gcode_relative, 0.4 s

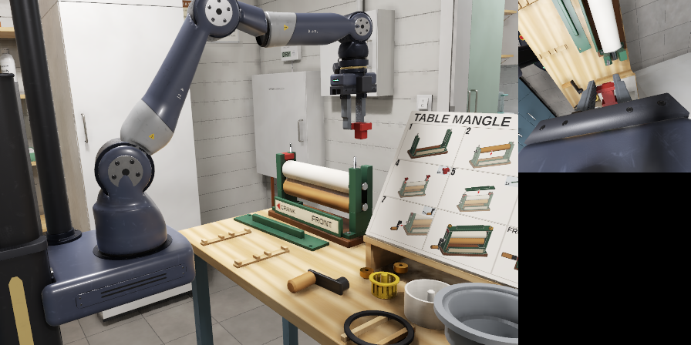R 590 -132 314, -1 0 -100, 100 -2 -1, 33. Base. Camera -180 -878 430, 53 82 -21, 83 -55 -5

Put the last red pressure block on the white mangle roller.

G91 G1 X28.0 Y27.8 Z-43.0 A0.2 B-0.1 C0.7 S0.2
